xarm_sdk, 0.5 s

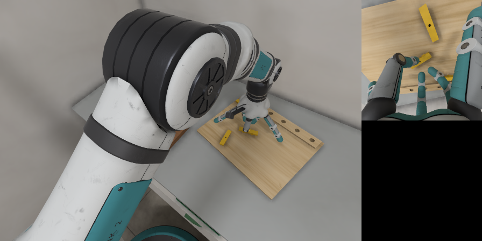R 692 61 66, -1 0 -100, 95 32 -1, 29, tips 0 -23 147, 112 -36 130, 13 18 146, -13 18 147, -113 -37 129. Base. Camera 269 -102 672, 36 49 -80, 69 -71 -12
arm.set_servo_cartesian([692.4, 61.1, 65.8, -179.5, -0.3, 108.9])
arm.set_gripper_position(158)
arm.move_thumb(0.0, -22.6, 146.6)
arm.move_index(111.7, -36.4, 130.2)
arm.move_middle(13.4, 18.5, 146.3)
arm.move_ring(-13.4, 18.1, 146.9)
arm.move_little(-112.7, -36.8, 128.9)
base.move(0.0, 0.0, 0.0)

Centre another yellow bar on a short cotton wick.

arm.set_servo_cartesian([698.9, 55.4, 50.1, -179.9, -0.2, 109.4])
arm.set_gripper_position(156)
arm.move_thumb(0.0, -22.7, 146.6)
arm.move_index(113.3, -37.0, 128.6)
arm.move_middle(13.4, 18.6, 146.3)
arm.move_ring(-13.4, 18.2, 146.8)
arm.move_little(-112.8, -36.8, 128.8)
base.move(-0.2, 0.0, 0.0)
